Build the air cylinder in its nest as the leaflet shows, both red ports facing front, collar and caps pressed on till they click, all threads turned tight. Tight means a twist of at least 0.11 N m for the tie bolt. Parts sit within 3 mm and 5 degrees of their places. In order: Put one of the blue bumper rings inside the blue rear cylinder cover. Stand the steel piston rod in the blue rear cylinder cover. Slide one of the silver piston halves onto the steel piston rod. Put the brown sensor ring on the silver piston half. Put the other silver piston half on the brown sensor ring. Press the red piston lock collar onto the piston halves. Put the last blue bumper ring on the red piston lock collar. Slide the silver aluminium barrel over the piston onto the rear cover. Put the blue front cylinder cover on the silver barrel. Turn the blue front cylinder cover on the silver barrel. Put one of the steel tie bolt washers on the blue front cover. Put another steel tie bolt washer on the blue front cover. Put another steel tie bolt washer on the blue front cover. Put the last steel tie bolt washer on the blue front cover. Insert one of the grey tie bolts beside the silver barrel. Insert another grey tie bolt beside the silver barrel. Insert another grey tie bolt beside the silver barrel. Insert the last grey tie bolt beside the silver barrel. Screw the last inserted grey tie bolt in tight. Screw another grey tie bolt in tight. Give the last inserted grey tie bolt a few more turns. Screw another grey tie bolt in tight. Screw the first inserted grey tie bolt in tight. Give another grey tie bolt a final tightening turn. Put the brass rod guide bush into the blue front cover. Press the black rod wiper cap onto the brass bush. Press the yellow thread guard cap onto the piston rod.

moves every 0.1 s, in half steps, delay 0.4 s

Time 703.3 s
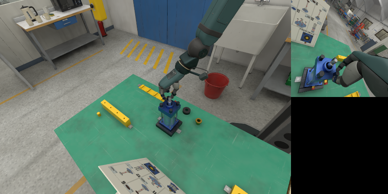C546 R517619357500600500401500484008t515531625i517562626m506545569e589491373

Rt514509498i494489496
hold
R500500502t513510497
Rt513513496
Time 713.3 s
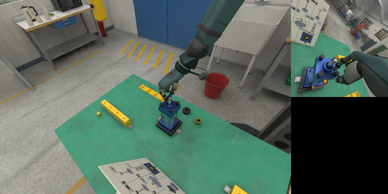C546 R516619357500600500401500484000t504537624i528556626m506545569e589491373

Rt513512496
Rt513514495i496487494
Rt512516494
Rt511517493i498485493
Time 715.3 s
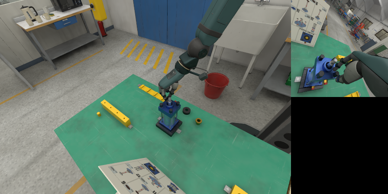C546 R516619357500600500401500484000t505538624i527555626m506545569e589491373

Rt513513495i496487494
hold
Rt513515494
Rt513517494i499485494
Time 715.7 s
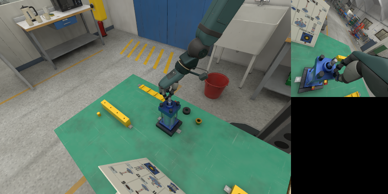C546 R516619357500600500401500484000t507538625i524554626m506545569e589491373

hold
Ri499484494
Rt509511496i499490496
Rt509500499i498500499
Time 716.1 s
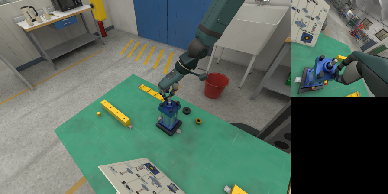C546 R516619357500600500401500484000t508536624i520556626m506545569e589491373

Rt509495500i498506500
hold
Rt503498500i499503500
Ri501501500
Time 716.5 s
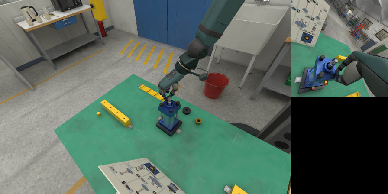C546 R516619357500600500401500484000t509536624i517557626m506545569e589491373

Rt498499500i502501500
Rt501500500i499500500
Rt499500500i499501499m500500502
hold
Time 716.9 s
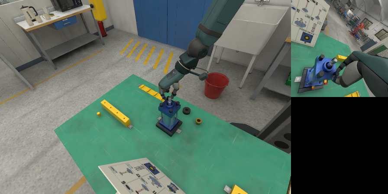C546 R516619357500600500401500484008t517530624i515562626m506545569e589491373

Rm500500502
R500490498m500500502
R500472500
R502458500m500500502
R502452502
R502464502m500499501
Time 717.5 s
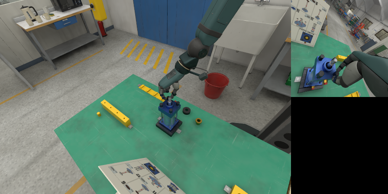C546 R516619357500600500401500484008t516530624i515563625m506545571e589491373

R500482500m500499501
hold
hold
hold
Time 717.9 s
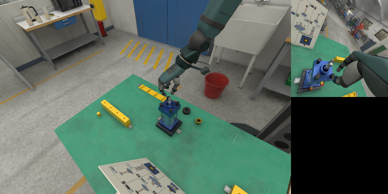C546 R517611357500600500401500484009t515530624i515563625m506544573e592485374

Rt500499501i500502501
Rt499490502i499512502
Rt499475502i499524502
Rt500467500i499535499
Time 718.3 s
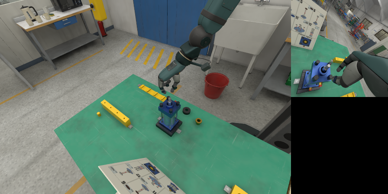C546 R517609357500600500401500484008t515530624i515563625m506543574e592483374

Rt501468497
Ri501519496
Rt500489497
Rt500495499
hold
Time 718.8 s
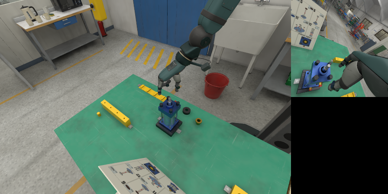C546 R517609357500600500401500484049t515504626i514593627m506543574e592483374

R500500500502498500500t500510501i500495500
R500500500506492500500t500516500i500489500
R500502500508488502500t500515499
R500502500510484502500t500511494
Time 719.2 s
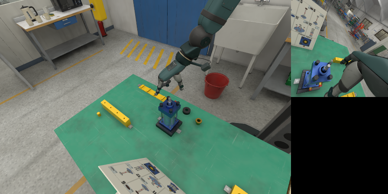C546 R517609357500600500401500484069t515488623i515602625m506543574e592483374

R500502500512482502500t500511488i500493489
R500502500512482504500t501511485i501488482
R500504498512482504500t501511488i501489484
R500504498512482504500t501512493i501491491
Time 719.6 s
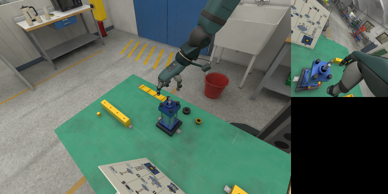C546 R516609357499600504403500477048t515503623i515590626m506543574e592483373

R500502500512482504500i501490498
R502502500512482506500i501489500
R502502500512482506500t500501500i500495500
R500502500512484506500t500504500i500496500
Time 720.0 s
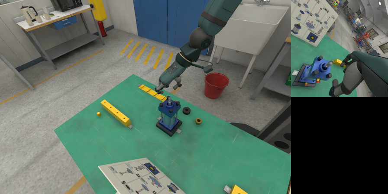C546 R516610357495599513407500464028t516517608i516577609m506543574e592484373

R500504500512484506500t500501499i501494498m500500499
R502504500512484508500t500501500i500498500m500501500
R502502500512484508500t500500499i500497499m500501500
R500502500512486506500t501509497i501492496m500500498
